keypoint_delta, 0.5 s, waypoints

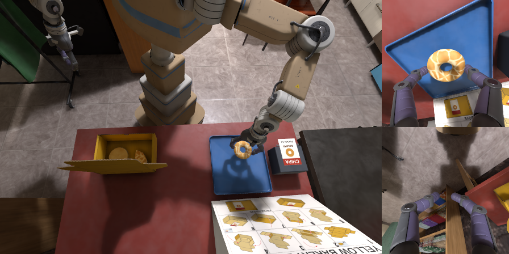R -466 612 513, -18 97 -19, 73 0 -68, 23, tips 0 -20 146, 0 19 146. L 258 733 196, -5 98 -17, 96 0 -29, 70, tips 0 45 146, 0 -41 146. Base. Camera 800, 4 93 37, 100 -5 0

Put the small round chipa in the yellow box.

R500500500503500497497500503t500500500i500501500 L325456507460507510491491507t500495500i500507500 B500500500
